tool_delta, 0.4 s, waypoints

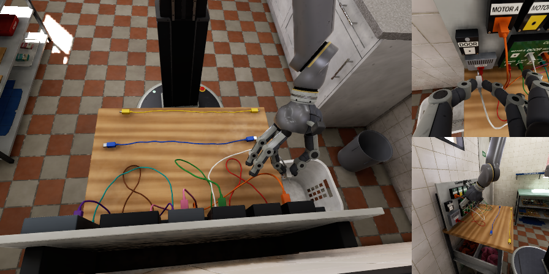R 281 560 223, -1 73 -68, -100 3 5, 8, tips 0 -19 175, 30 97 176, 0 13 177, -30 95 176. Camera 1565, 10 88 47, 99 -11 0

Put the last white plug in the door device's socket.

R534472538497500504492t500517493i500498501m500474487r500500500
